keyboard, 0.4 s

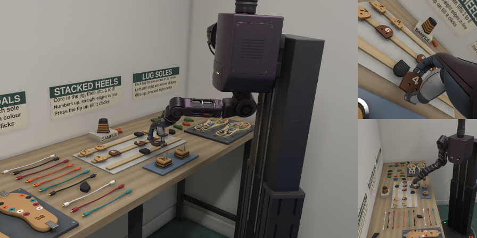R -66 538 1364, 0 100 0, -73 0 69, 45, tips 12 9 105, 20 67 106, 5 67 105, -8 33 50, -18 33 46. Base. Camera 601, 2 30 95, 100 -5 0

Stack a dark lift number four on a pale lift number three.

> d23 r18 s76 q5 x15 ring 0 1 -3 little 0 1 -2
